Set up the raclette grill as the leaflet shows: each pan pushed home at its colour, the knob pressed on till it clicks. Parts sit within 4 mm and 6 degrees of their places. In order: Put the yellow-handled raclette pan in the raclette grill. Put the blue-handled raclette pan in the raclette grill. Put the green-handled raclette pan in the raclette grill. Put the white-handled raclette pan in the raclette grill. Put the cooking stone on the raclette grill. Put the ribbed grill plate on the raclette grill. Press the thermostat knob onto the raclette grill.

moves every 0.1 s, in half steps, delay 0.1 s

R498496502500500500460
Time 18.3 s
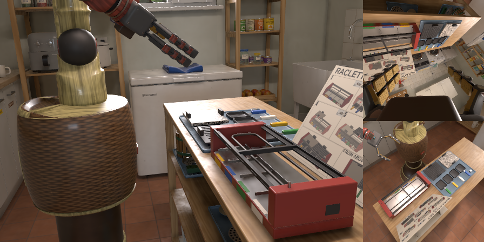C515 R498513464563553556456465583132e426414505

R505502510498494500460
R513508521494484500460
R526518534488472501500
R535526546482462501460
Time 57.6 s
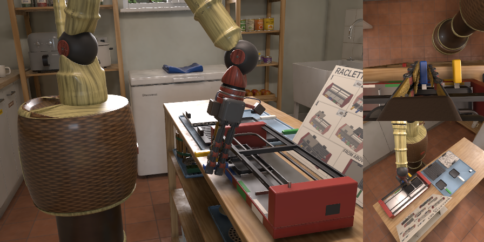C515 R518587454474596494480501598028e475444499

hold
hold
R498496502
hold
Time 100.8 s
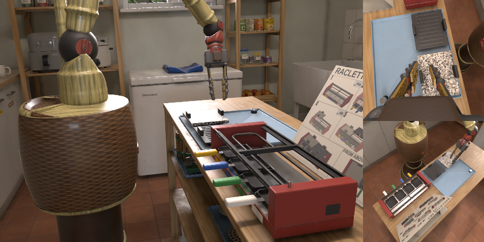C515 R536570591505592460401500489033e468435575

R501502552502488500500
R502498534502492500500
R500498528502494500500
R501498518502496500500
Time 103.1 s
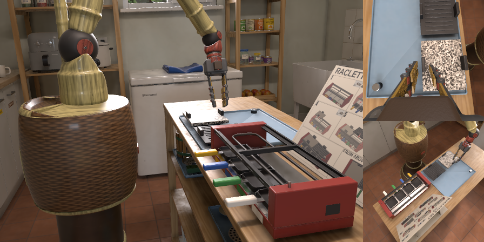C515 R538581597507592461402499481033e473442581

R501520486
hold
hold
R498502496500498500467
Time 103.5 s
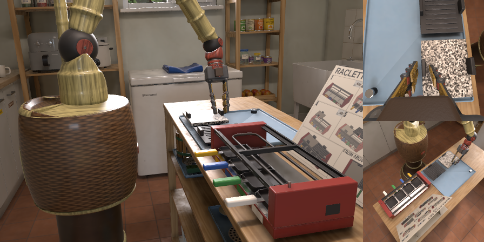C515 R538586595507592462402499481033e475445581

hold
hold
R498502494500500498500
hold
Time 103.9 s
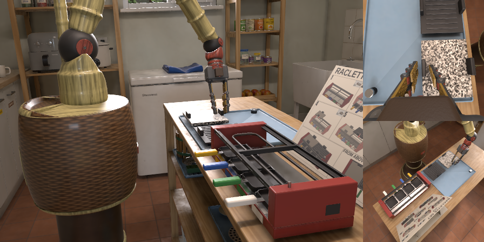C515 R538586595507592462402499481033e475445581

hold
R500500498
hold
hold
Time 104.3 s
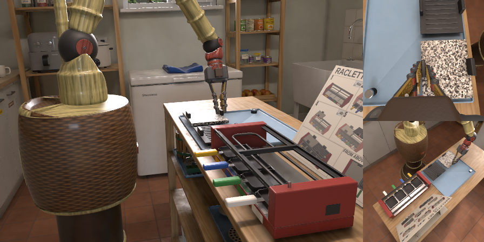C515 R538586594507592462402499481012e475445581

hold
hold
hold
R494482496501498488500
R490462497504498476500
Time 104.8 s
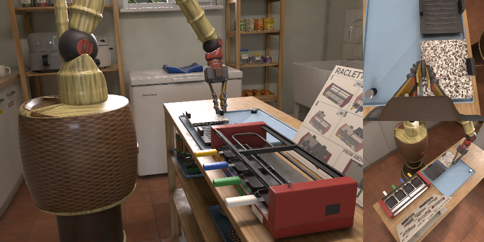C515 R538586594507592462402500481012e475445581

R486432495506500470500
R485410493504500474500
R493398478501500486500
R501398462
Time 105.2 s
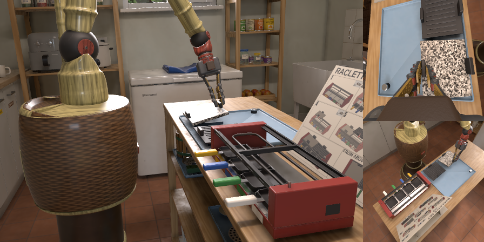C515 R536576594526590466404520481012e461435575

R512414435
R516436411
R515454395498500504500
R513462393
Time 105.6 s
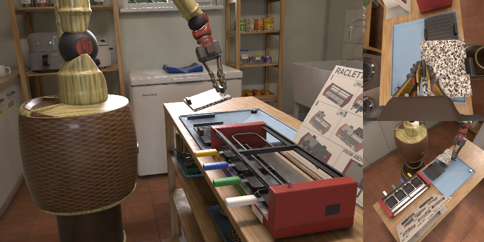C515 R538559579527590466404522481012e452424561

R513468393
R515474393
R517476393
R515478391
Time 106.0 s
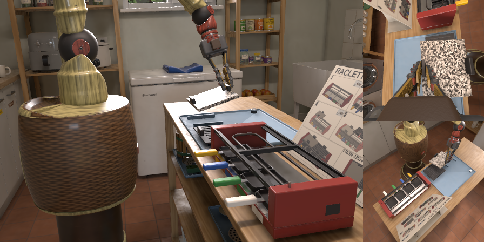C515 R541554556527590466404522481012e449421551

R515478391
R515478389
R515478391
R515478391
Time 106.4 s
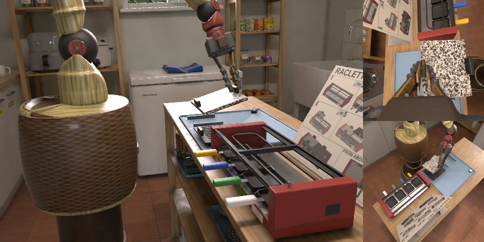C515 R545551534527590466404522481012e447419544

R515478391
R517478391
R517480391
R517482391
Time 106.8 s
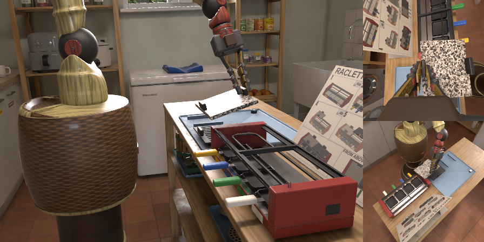C515 R548549511527590466404522481012e449419537

R515486393
R515492399
R511500419
R508504443
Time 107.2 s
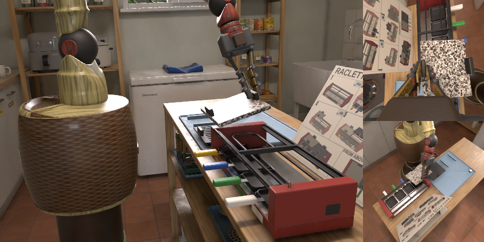C515 R551548489527590466404522481012e453420530

R504504470
R501502490
R500498500
hold
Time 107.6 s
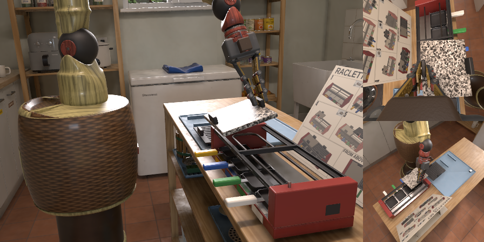C515 R552551483527590466404522481012e455421528

R498492500498500504500
Re516492499
R498490502498500504500
hold
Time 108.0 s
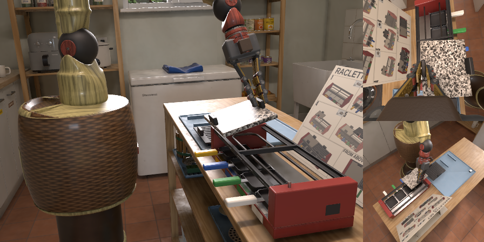C515 R552551483527590465404521481012e456421528

R496492502
R496492502498500504500
hold
R496492502
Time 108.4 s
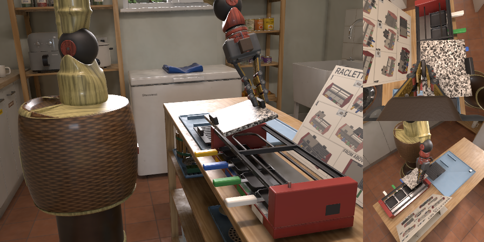C515 R552551483526590465404520481012e456421528

hold
hold
R494490504
hold
R494492504
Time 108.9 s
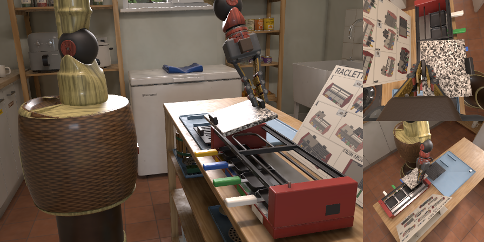C515 R552551483526590465404520481012e456421528

hold
hold
hold
R512498493496500504500
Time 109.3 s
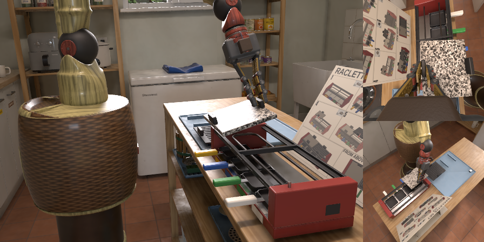C515 R552551483526590465404520481012e456421528

R525504482494500506500
R534510476494502506500
R534508476
R529506480496502504500
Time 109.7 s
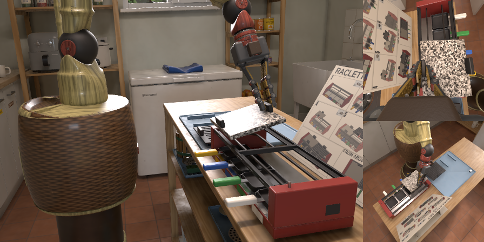C515 R559555478523590463403518482012e464425525

R521502487494502504500
R508506495
R496512502
R490508507
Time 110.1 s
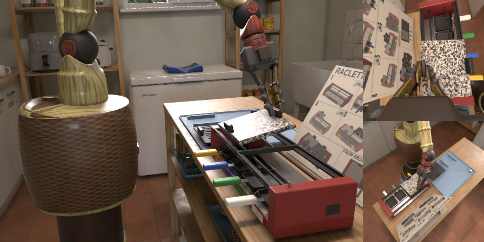C515 R562557476522589461403516482012e468427525

R488498507
R490492507
R490496507498500506500
R498504506497500512500
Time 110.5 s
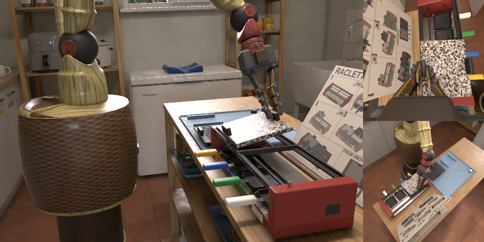C515 R561559477523589461403517482012e468428525

R504514506495500520500
R506520506496500524500
R506520506495500522500
R502512504497500516500
